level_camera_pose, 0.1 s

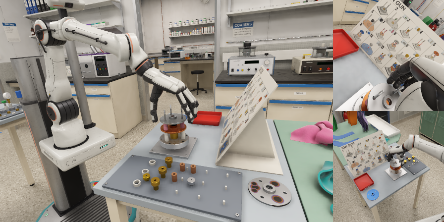R 3 256 666, 0 100 -1, 100 0 -8, 110, tips 21 1 177, 30 132 178, 6 132 178, -18 132 172, -39 134 153. Base. Camera 373, -2 33 94, 100 7 0
R501564416500600499600500492110t500500500i500500500m500500500r500500500l500500500 B500500500

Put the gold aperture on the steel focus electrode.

R501561416500600499600500492110r500501500l500501500
